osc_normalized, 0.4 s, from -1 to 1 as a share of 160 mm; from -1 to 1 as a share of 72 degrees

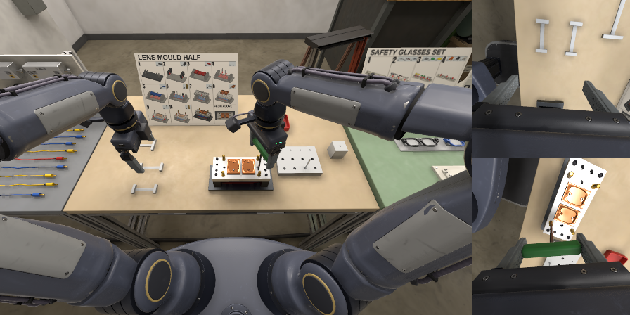R 367 -72 216, 0 0 -100, 90 44 0, 83. L 388 278 187, 0 0 -100, 100 0 0, 110. Base. Head 0 55. Camera 44 1 656, 57 0 -82, 0 -100 0

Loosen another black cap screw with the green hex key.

[0.003, -0.147, -0.032, 0.000, -0.002, -0.594, -0.27, 0.000, 0.000, 0.000, 0.000, 0.000, 0.000, -1.00, 0.000, 0.000, 0.000, 0.000, 0.000]
